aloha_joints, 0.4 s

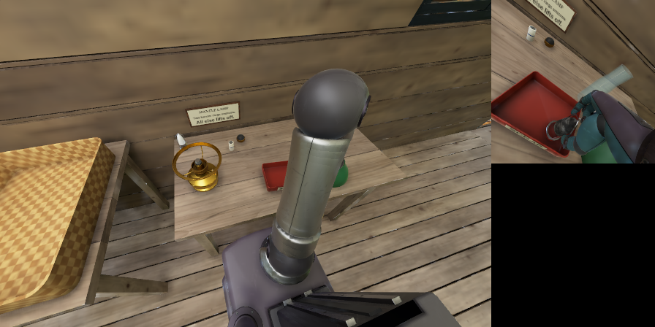R joints 22 23 -32 126 86 35 -116, 375 -244 100, 0 0 -100, 99 -14 0, 28, tips 15 16 125, 15 73 125, 6 44 67, -10 42 59, -22 41 53. Torso joints 591. Base. Head -17 52. Camera 13 131 730, 59 -18 -79, -29 -96 0
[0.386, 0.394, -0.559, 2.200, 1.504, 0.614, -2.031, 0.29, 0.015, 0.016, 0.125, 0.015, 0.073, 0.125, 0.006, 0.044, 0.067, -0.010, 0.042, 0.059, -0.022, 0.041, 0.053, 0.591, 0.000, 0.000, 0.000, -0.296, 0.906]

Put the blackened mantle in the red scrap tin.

[0.389, 0.394, -0.561, 2.197, 1.492, 0.622, -2.030, 0.34, 0.015, 0.012, 0.124, 0.015, 0.077, 0.125, 0.006, 0.044, 0.067, -0.010, 0.041, 0.059, -0.021, 0.041, 0.053, 0.591, 0.000, 0.000, 0.000, -0.295, 0.905]
